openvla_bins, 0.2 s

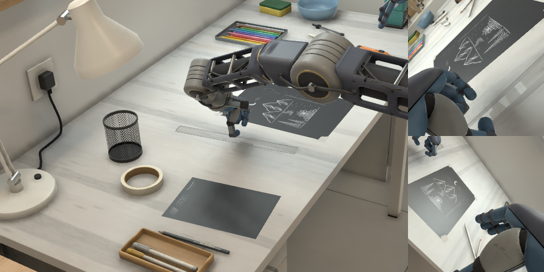R 455 -249 1550, 7 85 52, -84 -23 49, 81, tips 13 -10 103, 18 89 104, 3 90 105, -11 90 102. L 88 -11 1624, 18 86 47, -43 50 -75, 18, tips 14 -18 90, 14 -60 90, 5 -37 61, -8 -34 54. Camera 876, -7 -85 -52

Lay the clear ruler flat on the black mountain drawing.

128 128 128 128 128 128 255 128 128 128 128 128 128 128 128 128 128 128 128 126 137 137 128 128 128 76 128 133 129 127 124 130 128 128 129 128 128 129
